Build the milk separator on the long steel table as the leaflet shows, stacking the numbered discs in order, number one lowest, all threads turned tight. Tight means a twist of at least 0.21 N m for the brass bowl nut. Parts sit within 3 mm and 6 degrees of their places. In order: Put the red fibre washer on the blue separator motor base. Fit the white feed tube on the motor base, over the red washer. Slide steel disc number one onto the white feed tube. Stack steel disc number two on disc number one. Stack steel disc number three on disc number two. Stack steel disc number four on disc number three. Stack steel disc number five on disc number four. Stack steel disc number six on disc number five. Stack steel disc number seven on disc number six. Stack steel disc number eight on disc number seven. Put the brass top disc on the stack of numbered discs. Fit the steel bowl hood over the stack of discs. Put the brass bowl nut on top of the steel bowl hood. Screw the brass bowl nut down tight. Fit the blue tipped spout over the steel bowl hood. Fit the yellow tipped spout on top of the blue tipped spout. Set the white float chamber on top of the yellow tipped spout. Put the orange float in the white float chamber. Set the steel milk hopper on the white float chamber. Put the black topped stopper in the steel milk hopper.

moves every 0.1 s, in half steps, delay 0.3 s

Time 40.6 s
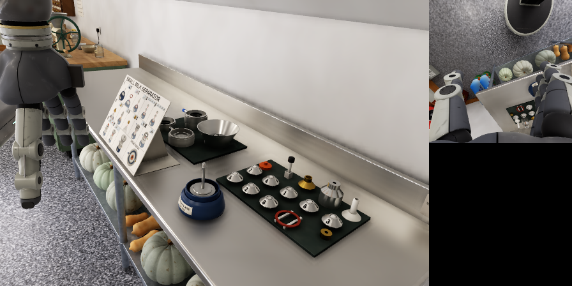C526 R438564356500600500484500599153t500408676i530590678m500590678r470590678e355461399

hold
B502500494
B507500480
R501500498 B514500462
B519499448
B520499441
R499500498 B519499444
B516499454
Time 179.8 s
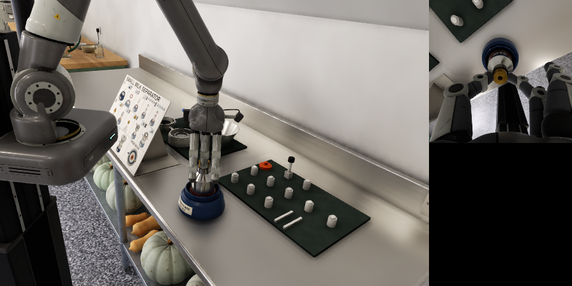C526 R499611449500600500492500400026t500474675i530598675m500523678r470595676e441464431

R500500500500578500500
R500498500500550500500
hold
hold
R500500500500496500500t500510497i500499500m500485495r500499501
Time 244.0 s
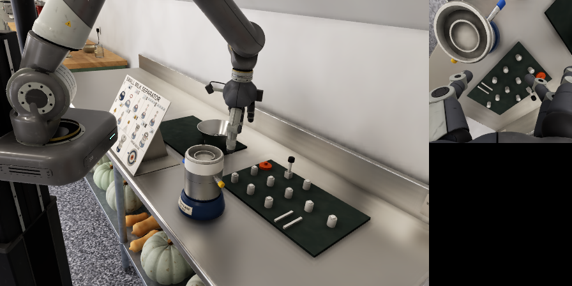C526 R524598466499600501523499597111t500428676i530625657m500563678r470625657e454470429

R560540577t500509499m500488490
R555540581t500509499m500487484
R553540584t500510500m500489486
R549540586t500510500m500489491
R545546584t500512493m500490497
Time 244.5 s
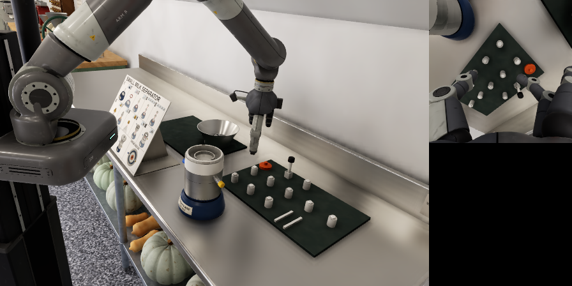C526 R543609485499600501523499597081t500439676i530625657m500543674r470625657e472486442

R542556575t500512489m500494499
R531564560t500512485m500495500
R522568541t500512487m500496500
R512564521t500510492
R505554511t500507496
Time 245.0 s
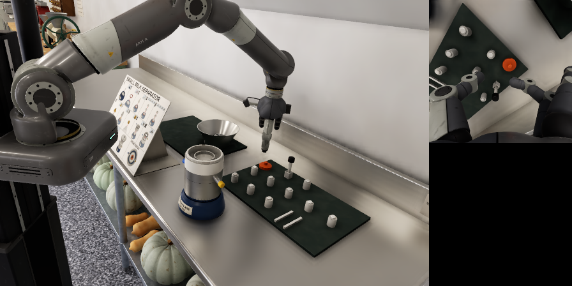C526 R557621508499600501523499597048t500456671i530625657m500527660r470625657e484509456

R502540504t500505499
R500526502t500505501
R500514500t500503500m500499499
Rt500506499i500496503m500493497r500496504
Rt500501499i500499500m500498499r500500501
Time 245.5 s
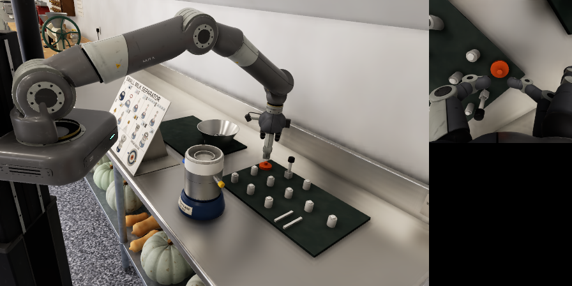C526 R560637514500600501523499597030t500470657i530625657m500523660r470625657e488523462

Rt500505498i500496503m500492497r500495504
Rt500501501i500503498m500503502r500501499
Rr500503497
Rr500503497
Rr500505496
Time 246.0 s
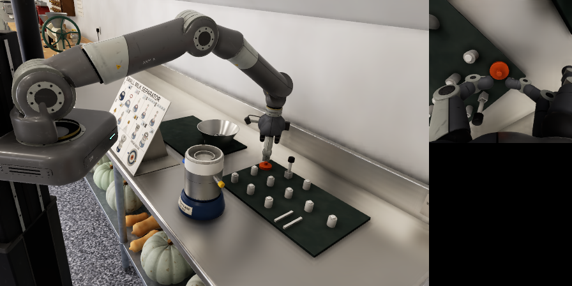C526 R560639514500600501522499597021t500475657i530622659m500519658r470623659e488524462

hold
R500512498
R502534498
R502544498
R502536500
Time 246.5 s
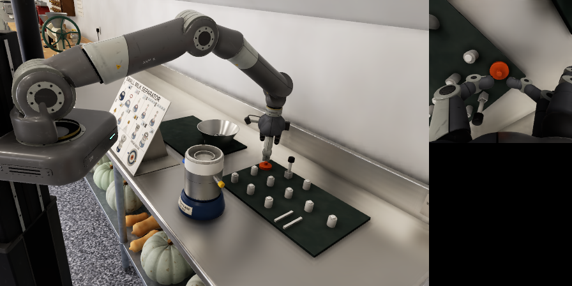C526 R560639514500600501522499597024t500475658i530625657m500522660r470622660e488524462

R500520500
R498508500
hold
hold
Rt500505500m500496500r500501499
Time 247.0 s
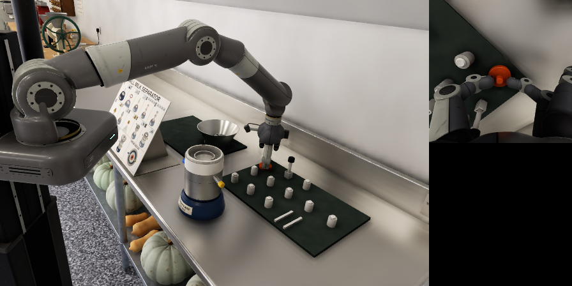C526 R560647514500600501522499597024t500475658i530625657m500522660r470623658e490530462

Rt500506500m500495500
Rm500495500
Rt500504500m500495500
Rt500503500m500495500r500502498
Rt500503500m500495500
Rt500499499m500499499
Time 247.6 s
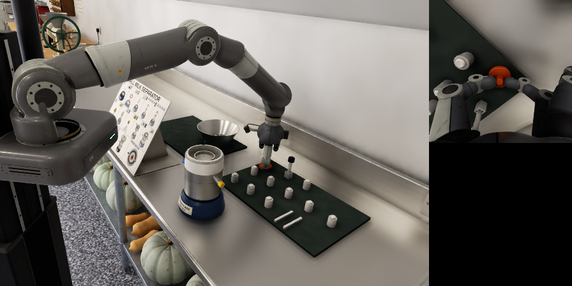C526 R560648514500600501522499597015t500480658i530625657m500518660r470623659e490530462

Rt500501498i500497502m500496497r500500499
Ri500493506r500496503
Rt500503499i500492506m500495498r500494505
R498494498t500503499i500492506r500495504
R495468493i500492506r500497502
R485440486i500492505
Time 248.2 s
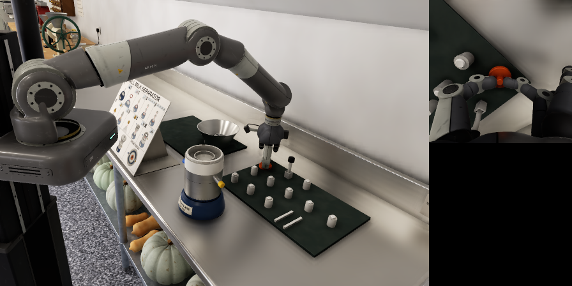C526 R560648514500600501522499597010t500481657i530622660m500514660r470618663e490530462

R466430464i500492505r500499500
R446436444i500492505
R439440433i500492504r500503498
R439440433i500493504
R439440433
